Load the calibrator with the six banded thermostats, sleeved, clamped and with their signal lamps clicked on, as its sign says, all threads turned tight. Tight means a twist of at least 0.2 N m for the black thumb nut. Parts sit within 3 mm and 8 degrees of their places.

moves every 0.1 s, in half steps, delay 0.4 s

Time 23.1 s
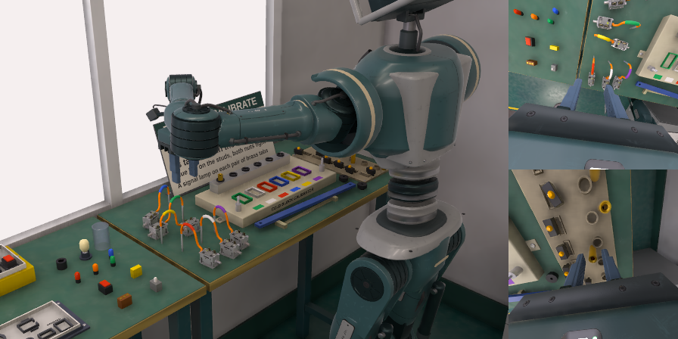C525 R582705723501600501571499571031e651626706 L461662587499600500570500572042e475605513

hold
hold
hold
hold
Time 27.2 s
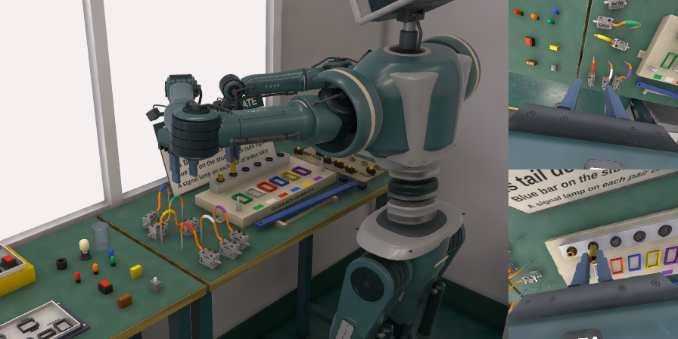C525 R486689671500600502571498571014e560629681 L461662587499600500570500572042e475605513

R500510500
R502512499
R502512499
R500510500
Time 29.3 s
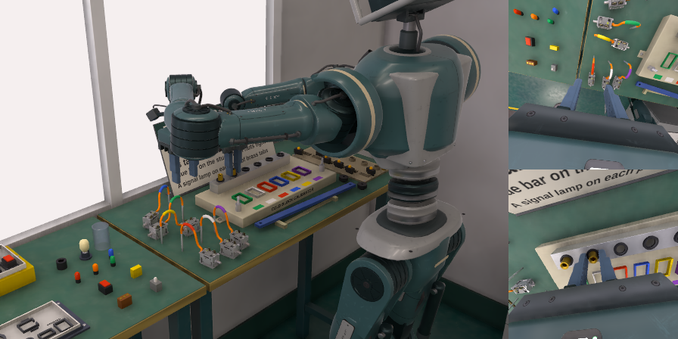C525 R486699671500600502571498571030e560633679 L461662587499600500570500572042e475605513

hold
R503474501
R511450504
R540452513
R571468525
R592486532e584510576
R602496533
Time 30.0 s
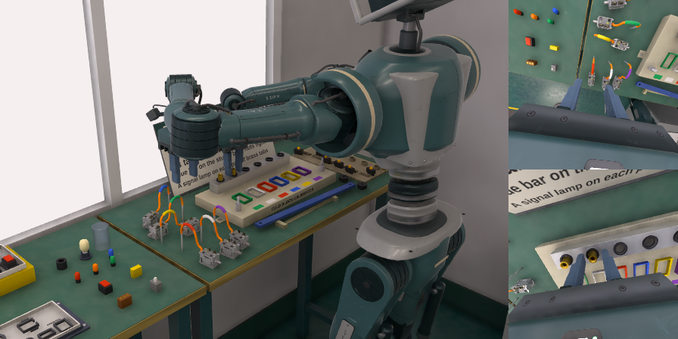C525 R486695671500600502570498571031e561631682 L461662587499600500570500572042e475605513

R605502534
R603500535
R602502533
R602502533
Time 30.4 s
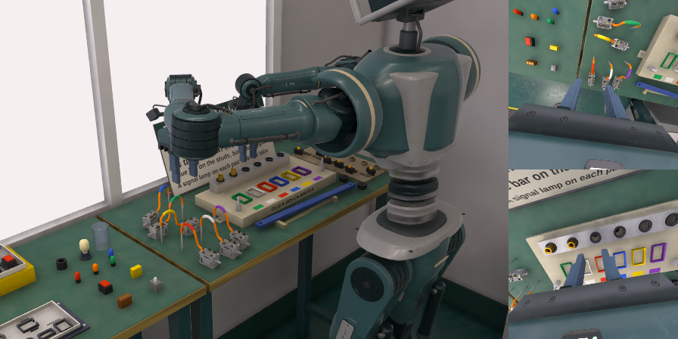C525 R503689676500600502571499571031e577632697 L461662587499600500570500572042e475605513

R603502535
R602502533
R602502533
R603500535
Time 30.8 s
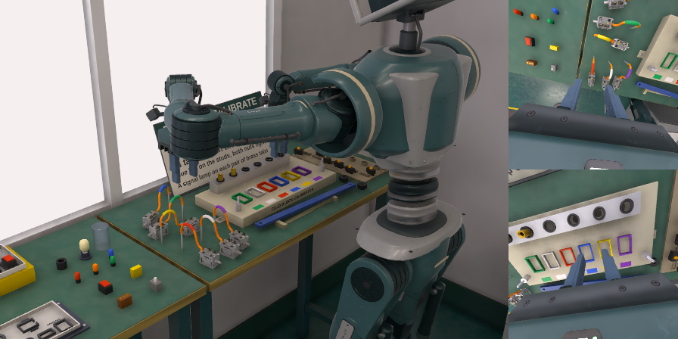C525 R525689684500600502571499571031e599632708 L461662587499600500570500572042e475605513

R603500535
R602500533
R601500532
R600500534
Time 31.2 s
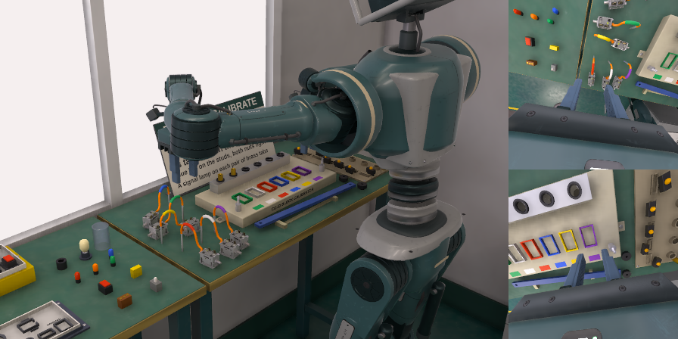C525 R547689691500600501571499571031e622629712 L461662587499600500570500572042e475605513

R600502534
R599502533
R602502533
R598506533
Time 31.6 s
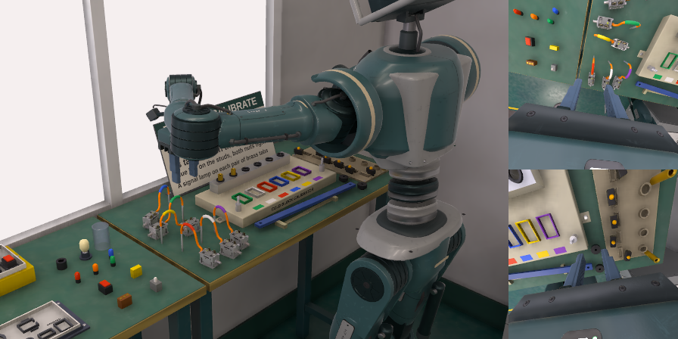C525 R570689699500600501571499571031e647624708 L461662587499600500570500572042e475605513

R582520528
R562536520499500498500
R538540512
R514534506
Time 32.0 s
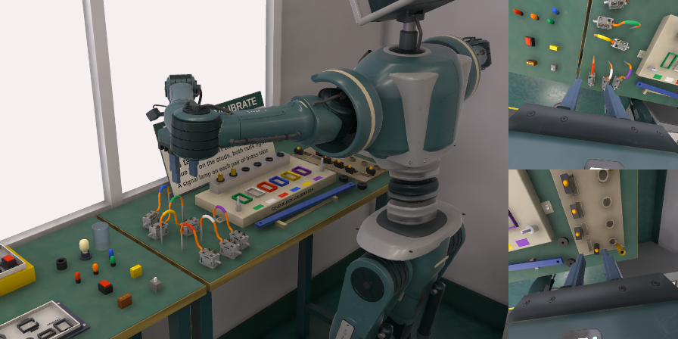C525 R593689706500600501571499571031e667616698 L461662587499600500570500572042e475605513

R503520501500500500500
hold
hold
R500500500
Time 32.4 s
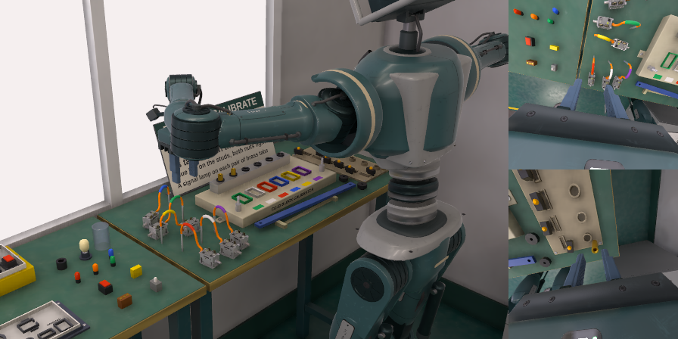C525 R605696710501600501571499571031e672614695 L461662587499600500570500572042e475605513

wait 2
R500516500
R502530499
R502530499
R500524500
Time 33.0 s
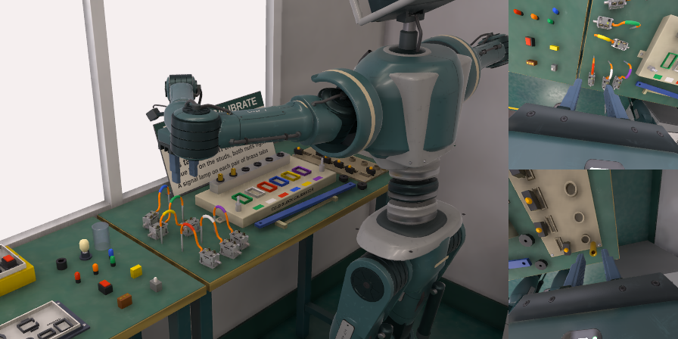C525 R605698710501600501570499571031e672614695 L461662587499600500570500572042e475605513

R500514500
hold
hold
R500500500500500500477
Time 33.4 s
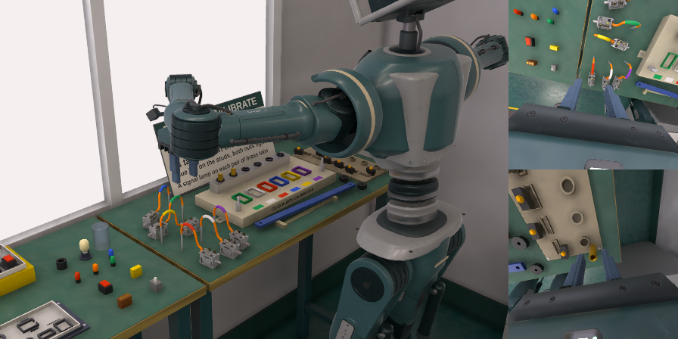C525 R605704710501600501570499571031e670616696 L461662587499600500570500572042e475605513

hold
hold
hold
hold
hold
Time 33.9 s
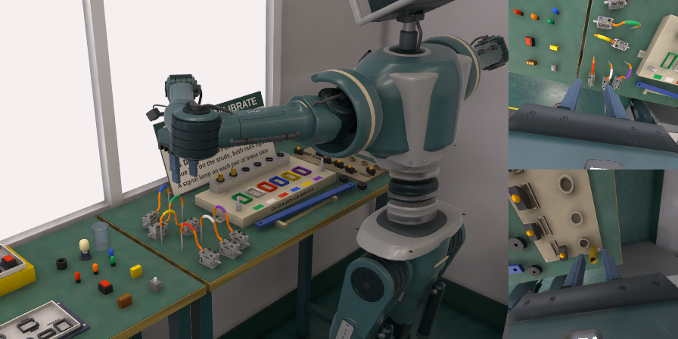C525 R605705710501600501570499571022e670616696 L461662587499600500570500572042e475605513

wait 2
R497472499
R495446498
R489432496
R477428494
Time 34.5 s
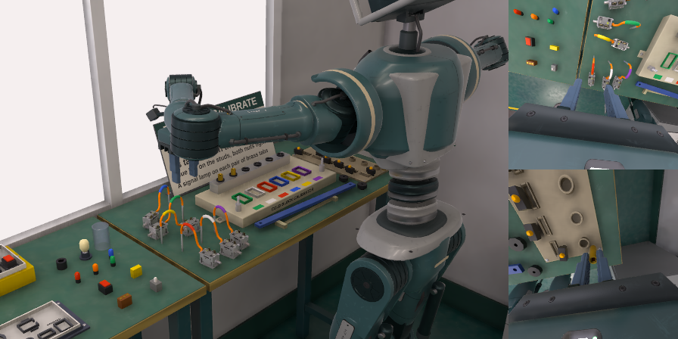C525 R605705710501600501570499571014e670616696 L461662587499600500570500572042e475605513

R456434489
R438444484
R419462478
R404478475e414530552
